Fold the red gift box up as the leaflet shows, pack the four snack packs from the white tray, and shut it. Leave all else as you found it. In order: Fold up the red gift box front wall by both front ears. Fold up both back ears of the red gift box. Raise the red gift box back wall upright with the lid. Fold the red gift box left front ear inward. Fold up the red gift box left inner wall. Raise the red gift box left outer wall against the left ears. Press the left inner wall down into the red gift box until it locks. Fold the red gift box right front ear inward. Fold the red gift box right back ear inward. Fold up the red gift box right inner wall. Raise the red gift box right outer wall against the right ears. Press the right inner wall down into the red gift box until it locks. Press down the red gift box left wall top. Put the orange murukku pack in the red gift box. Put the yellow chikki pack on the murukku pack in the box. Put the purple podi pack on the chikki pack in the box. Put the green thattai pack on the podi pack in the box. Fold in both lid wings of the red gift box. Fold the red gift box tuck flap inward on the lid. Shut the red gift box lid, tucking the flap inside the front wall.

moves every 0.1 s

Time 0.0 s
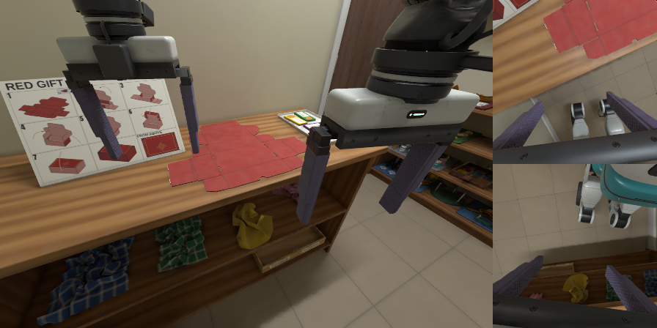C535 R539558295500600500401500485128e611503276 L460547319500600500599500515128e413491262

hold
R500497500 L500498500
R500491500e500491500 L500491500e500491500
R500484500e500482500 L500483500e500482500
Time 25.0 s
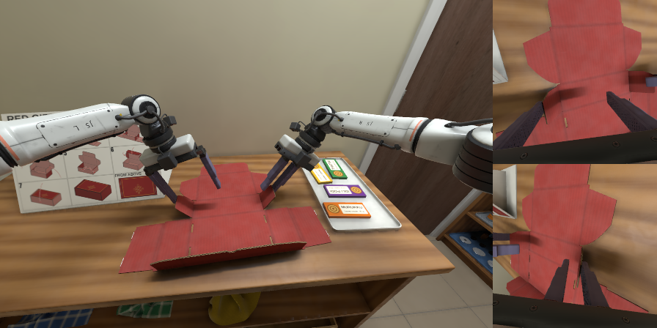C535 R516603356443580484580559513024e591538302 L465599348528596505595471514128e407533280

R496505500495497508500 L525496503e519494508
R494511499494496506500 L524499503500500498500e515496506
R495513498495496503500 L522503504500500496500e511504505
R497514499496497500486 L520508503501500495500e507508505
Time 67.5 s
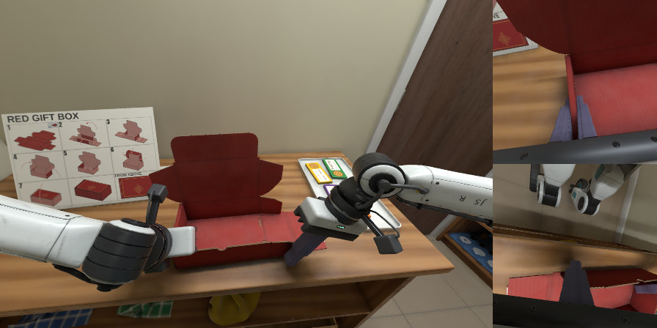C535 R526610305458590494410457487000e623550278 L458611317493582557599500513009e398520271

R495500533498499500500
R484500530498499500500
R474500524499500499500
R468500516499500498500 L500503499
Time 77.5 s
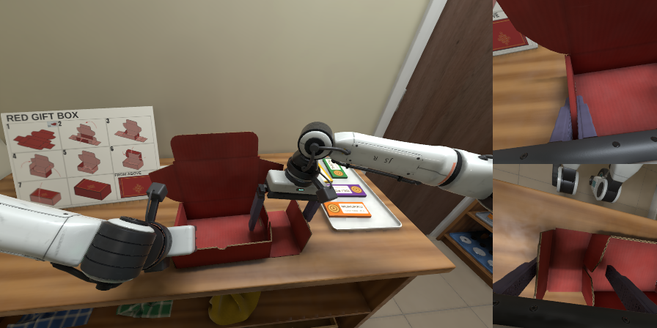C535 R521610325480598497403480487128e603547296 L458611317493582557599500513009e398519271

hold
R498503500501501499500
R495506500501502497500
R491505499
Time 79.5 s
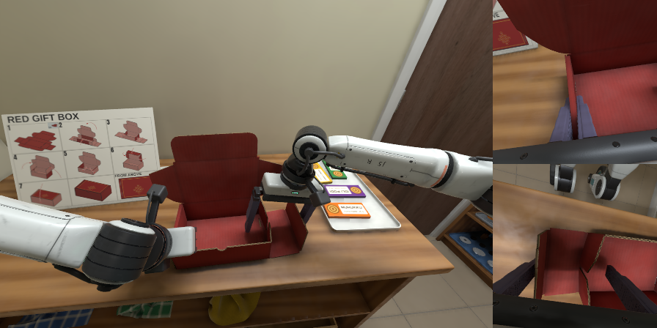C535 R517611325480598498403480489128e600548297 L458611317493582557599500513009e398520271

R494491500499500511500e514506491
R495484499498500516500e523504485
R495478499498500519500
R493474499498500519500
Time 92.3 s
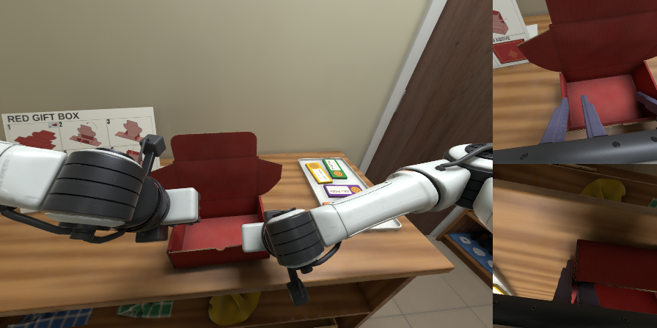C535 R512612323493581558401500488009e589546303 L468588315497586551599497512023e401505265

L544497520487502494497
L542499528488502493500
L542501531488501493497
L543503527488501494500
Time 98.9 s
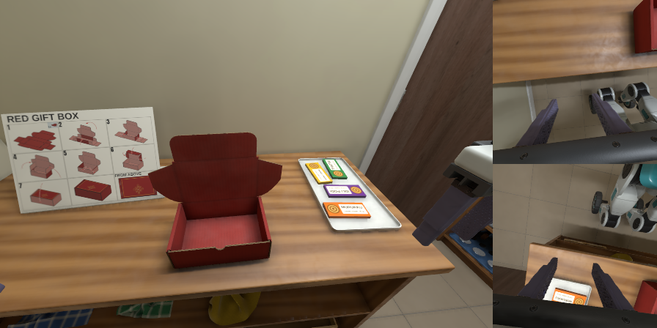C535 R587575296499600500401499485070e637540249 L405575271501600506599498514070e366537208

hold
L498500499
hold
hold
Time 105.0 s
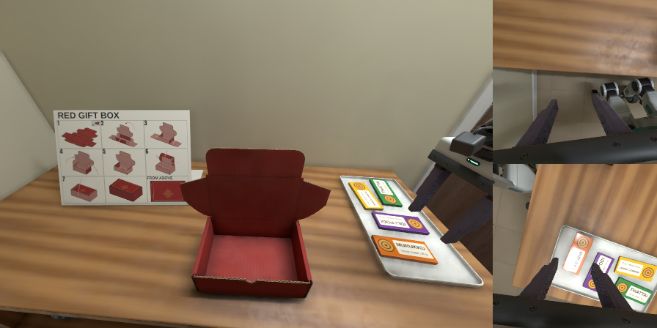C535 R600585311500600500497500600067e637541250 L400575268500600500599500515070e366537208

R505503506500520499500
hold
hold
R500500500
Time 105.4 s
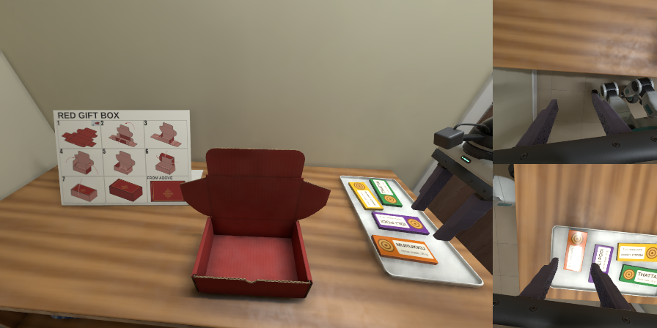C535 R601586313500600499515501599067e637542251 L400575268500600500599500515070e366537208

hold
hold
R500500499
R500500498
hold
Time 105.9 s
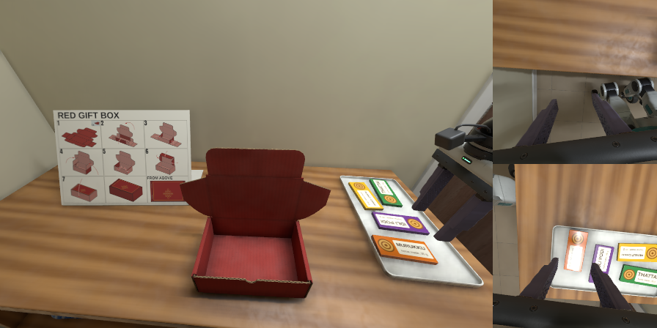C535 R601586312500600500515500599067e637542251 L400575268500600500599500515070e366537208

hold
hold
R498518503500501500500
R496537505
R497543503
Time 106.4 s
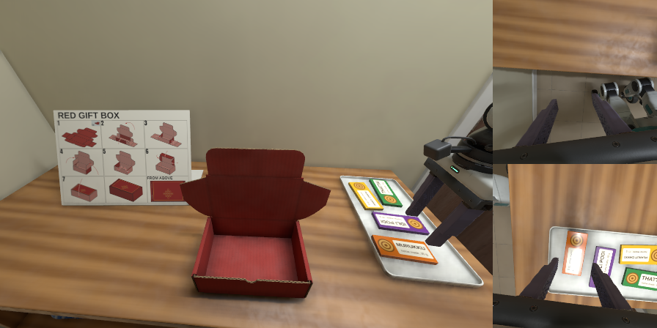C535 R600594313500600499516501599067e637542251 L400575268500600500599500515070e366537208

R498540501501500501500
R499532500
R500524500
R500518500
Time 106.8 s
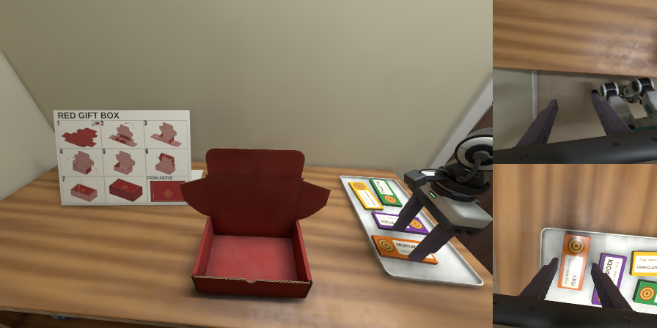C535 R600609314500600500516500599067e638543249 L400575268500600500599500515070e366537208

R500514500
R500509500
R500506500
hold
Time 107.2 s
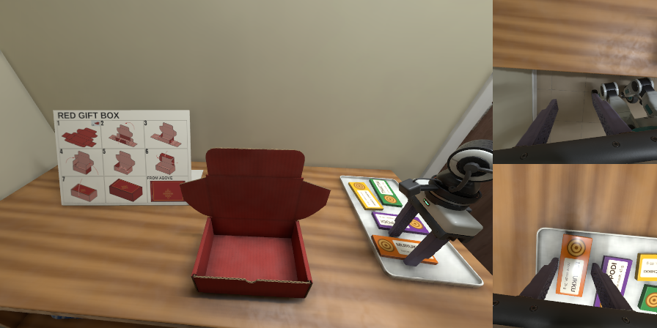C535 R600613314500600500515500599067e638544249 L400575268500600500599500515070e366537208

hold
R500500500500500500483
hold
hold
hold
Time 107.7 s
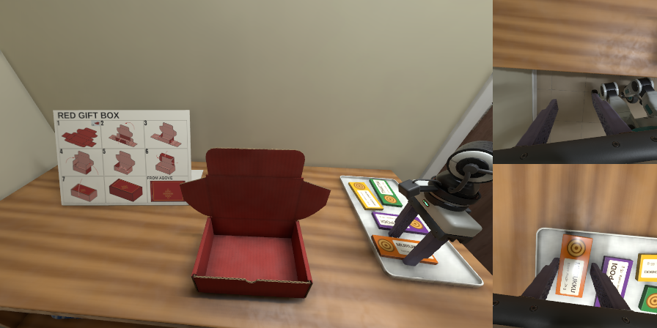C535 R600614314500600500516500599055e638544249 L400575268500600500599500515070e366537208

hold
hold
hold
R500500500500500500494
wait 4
R500493500
R500485500
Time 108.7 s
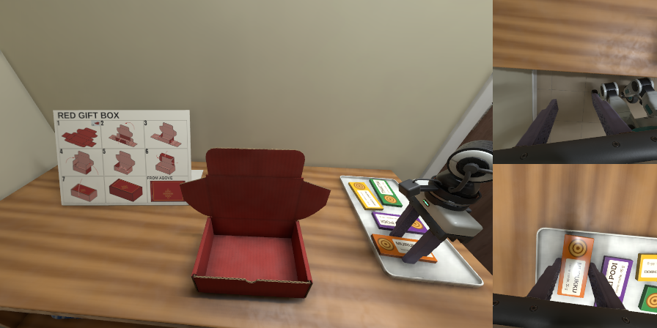C535 R600613314500600500515500599054e638544248 L400575268500600500599500515070e366537208

R500473500
R497464499
R480463492
R461465486499499500500e495496517 Le500501500
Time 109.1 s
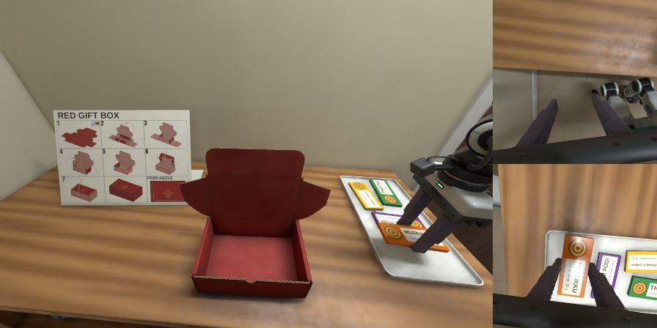C535 R596599312499600500516500599054e637543250 L400575268500600500599500515070e366537208

R453467483499498499500
R452469481499498500500
R451472480499498501500
R449474479500498501500
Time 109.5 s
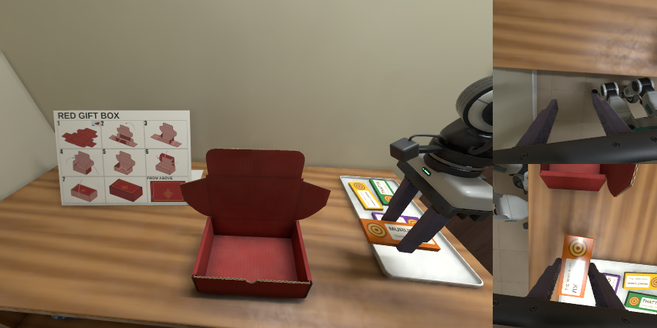C535 R575585304500600500513500599054e633541262 L400575268500600500599500515070e366538208

R448478478500498500500e479487538
R447481478499498500500e474484541
R445485478499498501500e468483542
R443491480499498501500e463475539
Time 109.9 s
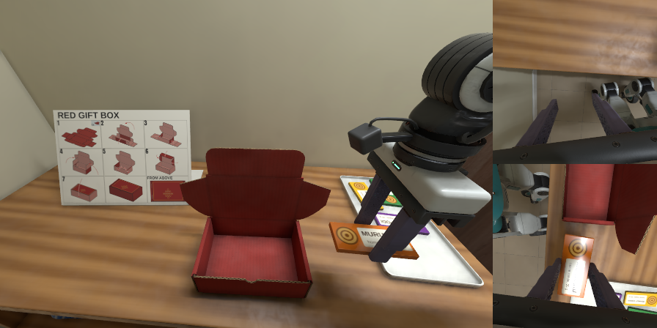C535 R555577295501600501510499599054e621534280 L400575268500600500599500515070e366537208

R442499484499498501500e458476537
R442505490499498501500e452483536
R443513499499498501500
R444519509500498502500
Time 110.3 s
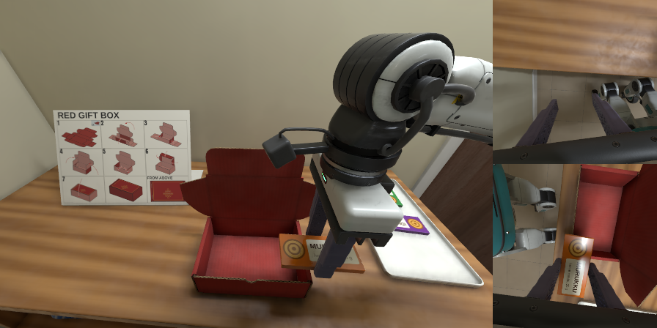C535 R528578290502600500506500600054e600526296 L400575268500600500599500515070e366537208

R448524518500498502500
R454525523
R472517516
R490506506
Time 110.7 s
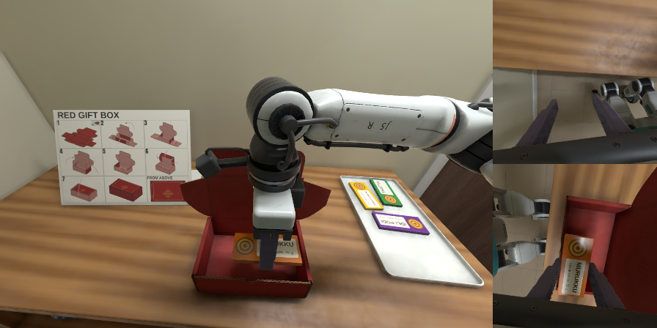C535 R510587297501600499505501600054e584530303 L400575268500600500599500515070e366537208

hold
hold
hold
hold
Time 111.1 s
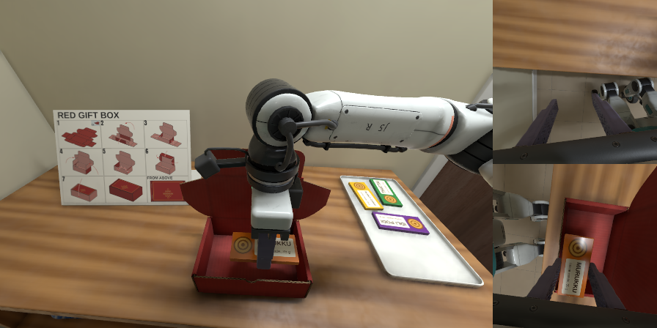C535 R509587297500600500505500600054e584530303 L400575268500600500599500515070e366537208

R499516507500499500500
R499532513
R500540511
R500541507
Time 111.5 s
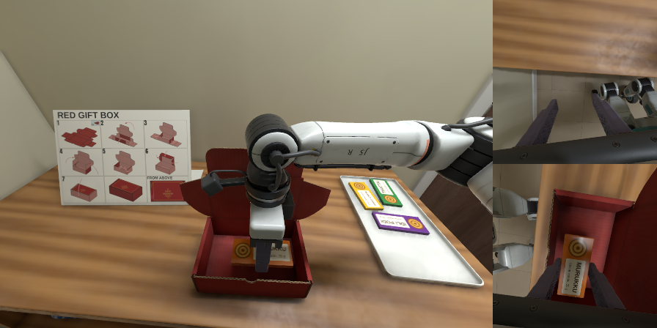C535 R509601301500600500504500600054e584536304 L400575268500600500599500515070e366537208

R500538503
R500532500
R500523499
R500513500500500500510
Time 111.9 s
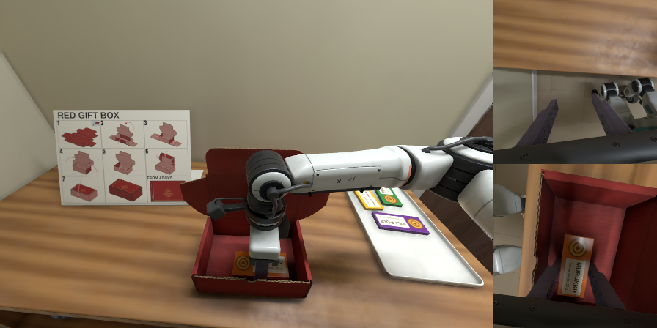C535 R509613302500600500504500600054e584544304 L400575268500600500599500515070e366537208

R500505500
hold
hold
hold
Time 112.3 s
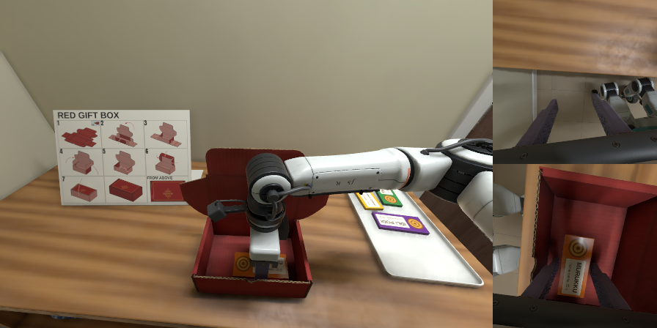C535 R509614302500600500504500600064e584545304 L400575268500600500599500515070e366537208

hold
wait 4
R499492500e500492501
R499481500
R500465500
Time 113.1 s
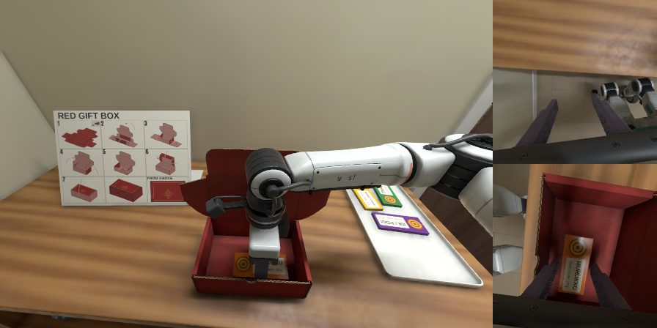C535 R509610302500600500504500600064e584542304 L400575268500600500599500515070e366538208

R500453497
R500449492
R503453486500501500500
R519464479500508500500
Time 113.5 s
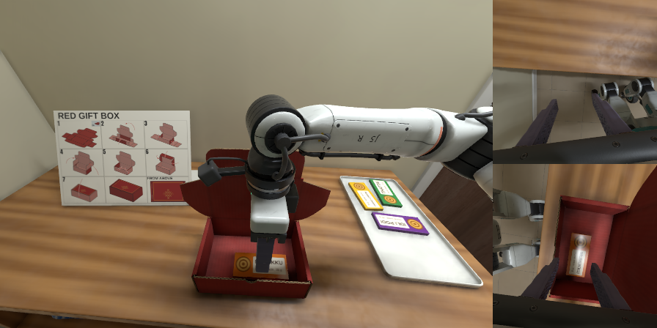C535 R510589298500600500504500600064e584531303 L400576268500600500599500515070e366538208

R538475476499516500500
R550481480499520499500
R553484487499521499500e550493471
R553487500499521499500
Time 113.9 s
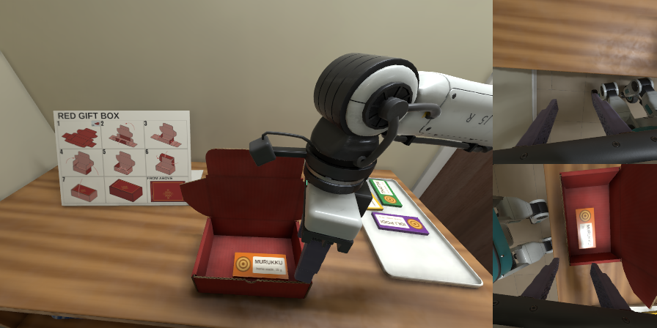C535 R526580290500600501527500596064e603527294 L400575268500600500599500515070e366538208

R553490511499520499500
R552494523499520499500
R549498532500521499500
R546502538500521499500
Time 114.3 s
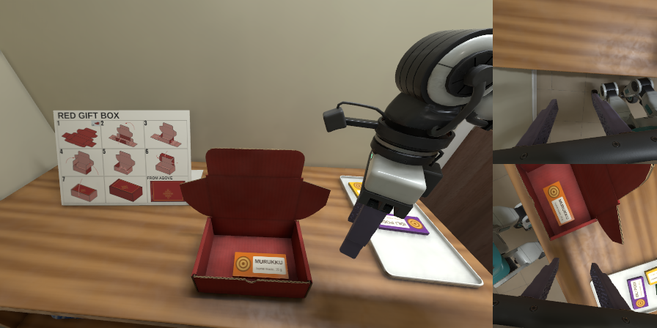C535 R551576299499600500559500581064e620531280 L400575268500600500599500515070e366538208

R543504542500520499500
R541506545500520499500
R539507547500521499500
R538508547500521499500e501501499
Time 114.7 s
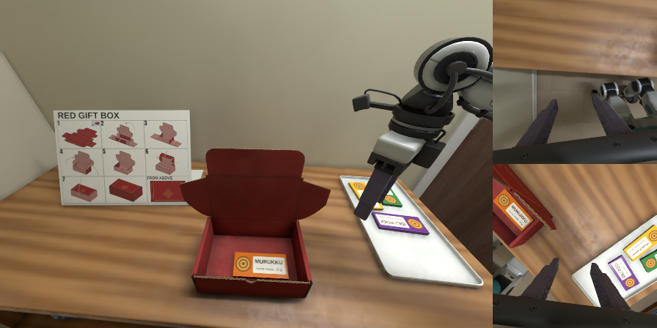C535 R566577315499600499578501562064e625535275 L400575268500600500599500515070e366538208

R537509548501520499500
R536509549502521499500
R536511549501521498500
R536511550501520498500
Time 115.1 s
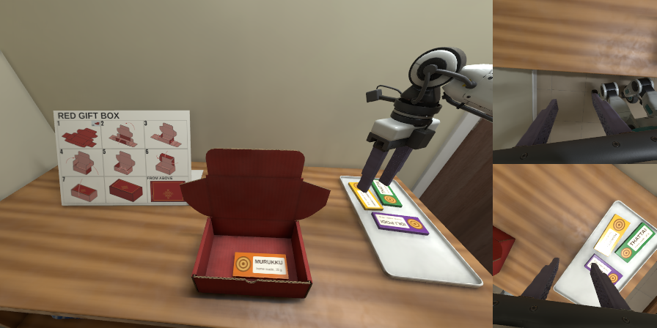C535 R584581339499600499595501531064e622535278 L400575268500600500599500515070e366538208

R536512549501520499500
R536512549501521499500
R533511546501519498500
R521508528501512498500
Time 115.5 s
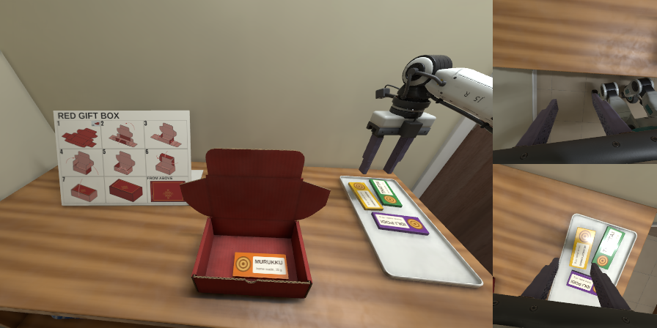C535 R598585359499600499600501502064e612535288 L400575268500600500599500515070e366538208

R509504510
hold
hold
hold
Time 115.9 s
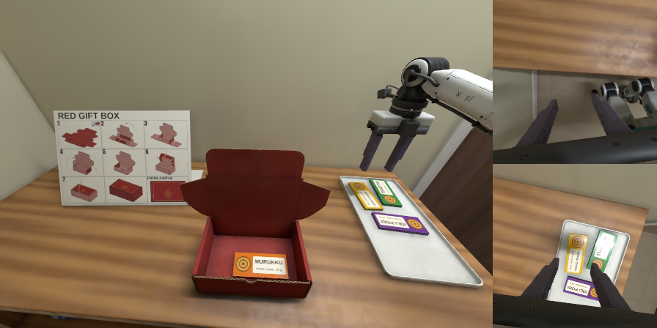C535 R600586362500600500600500498064e611535290 L400575268500600500599500515070e366538208

hold
R501518500
R501537499
R501544499
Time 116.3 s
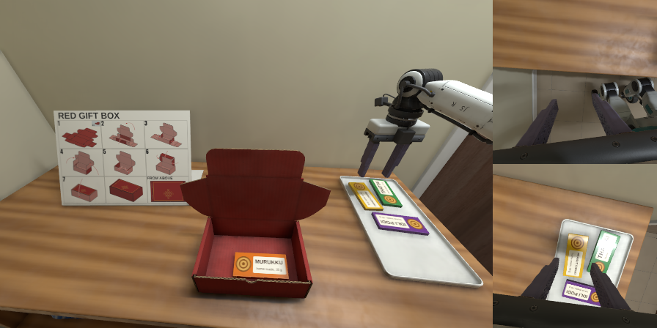C535 R600594362500600500600500498064e613538289 L400575268500600500599500515070e366538208

R500540500
R500532500
R500525500
R500518500
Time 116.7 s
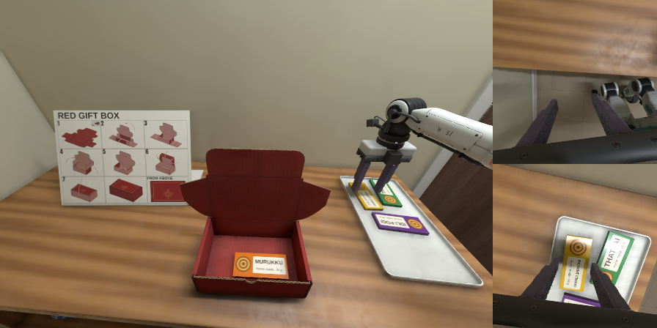C535 R600609362500600499600500498064e614544288 L400575268500600500599500515070e366538208

R500513500
R500509500
R500506500
R500504500
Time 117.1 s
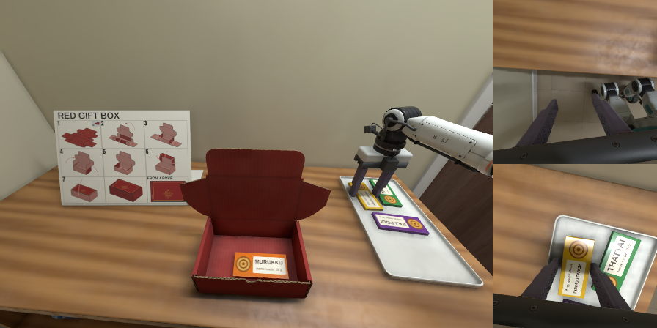C535 R600614362500600500600500498064e614546288 L400575268500600500599500515070e366538208

R501501500500500500486
R501500500
R501500500
R501500500
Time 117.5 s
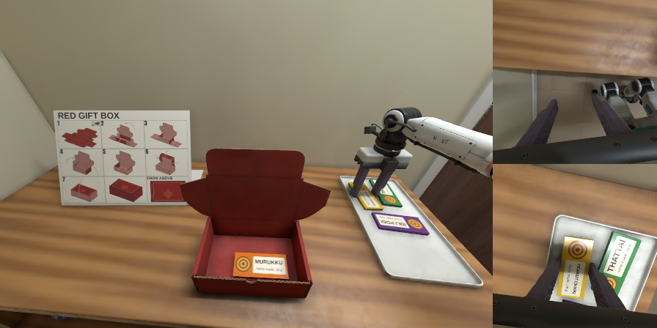C535 R601614362500600500600500498055e614546288 L400575268500600500599500515070e366538208

hold
R501500500500500500493
R500500500500500500504
hold
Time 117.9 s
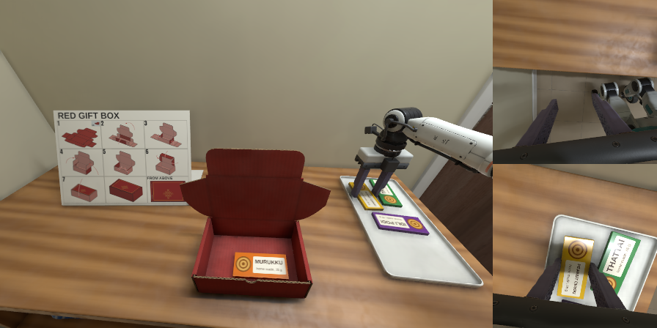C535 R601614362500600500600500498055e614546288 L400575268500600500599500515070e366538208

hold
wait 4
R500493500
R500485500
R500473500
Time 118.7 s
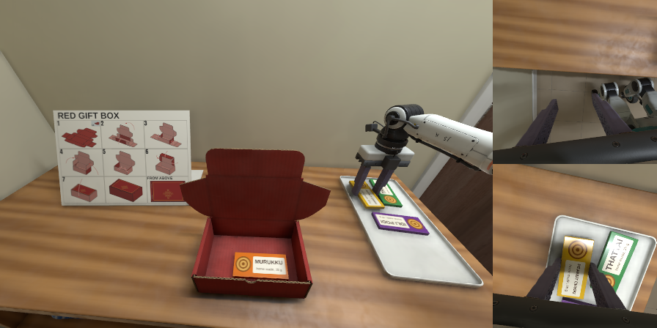C535 R601611362500600500600500498055e614545288 L400575268500600500599500515070e366537208

R498464497500499500500e503483497 Le500501500
R491466479500492500500
R484473459500485500500
R480476449500483500500
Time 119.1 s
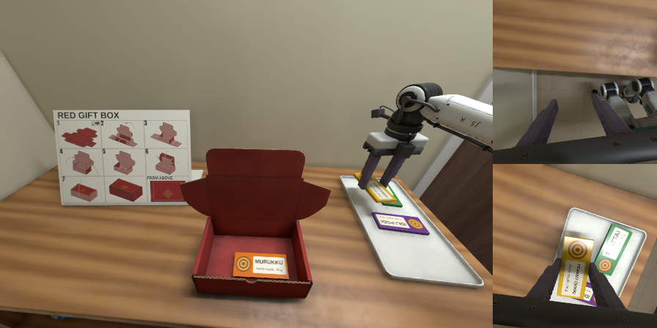C535 R597597353501600501600499510055e620539281 L400575268500600500599500515070e366538208

R478476448499482500500
R476477450498481500500
R475477451498481501500
R474478451498482501500
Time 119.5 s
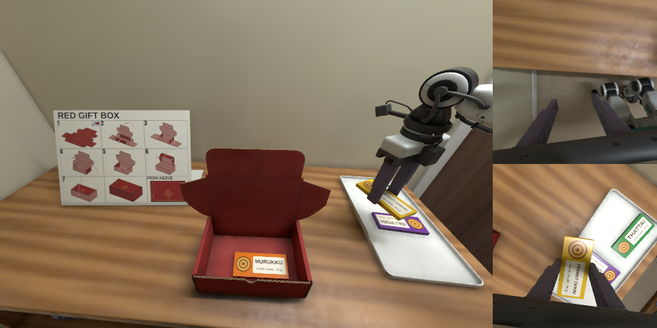C535 R588588333501600501594498534055e629538270 L400575268500600500599500515070e366538208

R472478451499482501500
R470479453499481500500
R468480454498481500500
R464482456498482500500e497490505
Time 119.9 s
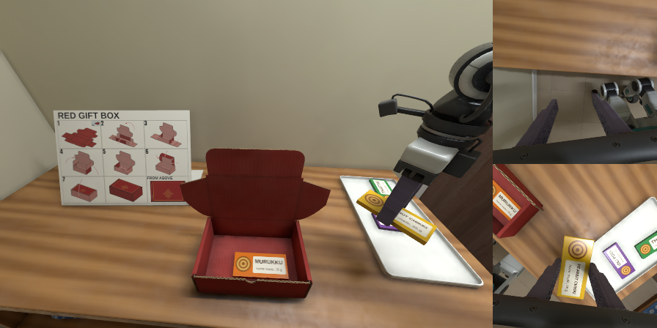C535 R575577310501600501579498562055e630536266 L400575268500600500599500515070e366538208

R460484458498482501500e492488512
R456487462498481501500e487487520
R453491467499481500500e479483528
R448496474499482500500e470482536
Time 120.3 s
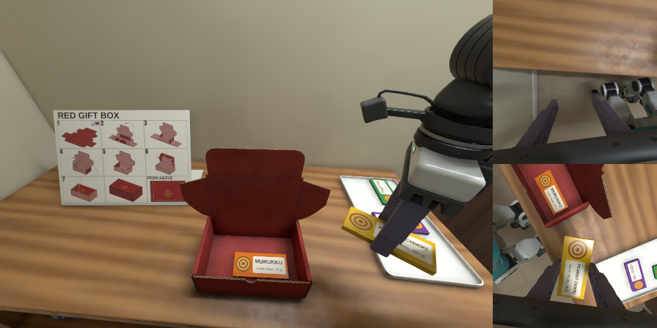C535 R556572293501600501559498581055e624529275 L400575268500600500599500515070e366537208

R444502481499482501500e462485540
R443509491499481501500e457489540
R443514500499481501500e452494538
R445520509499482501500e452501534
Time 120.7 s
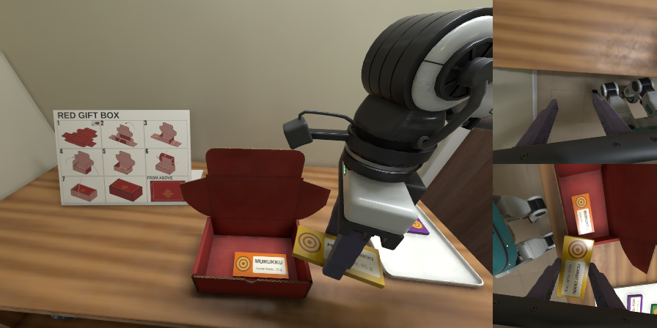C535 R536574288502600501537498593055e605524292 L400575268500600500599500515070e366538208

R447524516499481502500
R450527522500481502500
R455527524500483501500
R472517516501490501500
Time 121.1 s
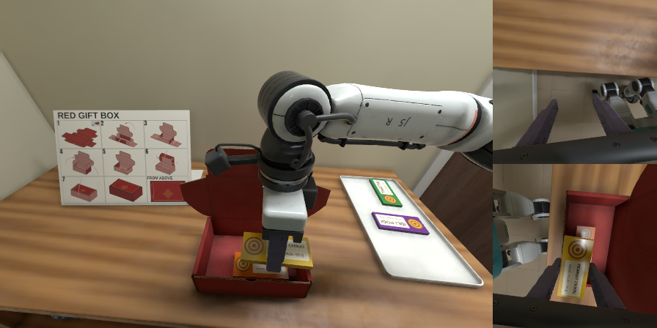C535 R512586296502600499507500600055e585529303 L400575268500600500599500515070e366538208

R489506506501496502500
hold
hold
hold
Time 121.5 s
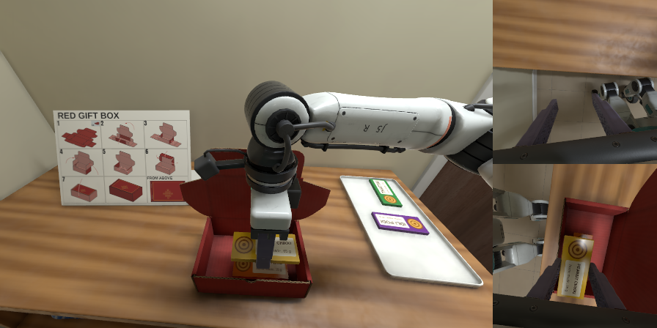C535 R509588298500600500503500600055e583530303 L400575268500600500599500515070e366538208

hold
hold
R499500500
hold
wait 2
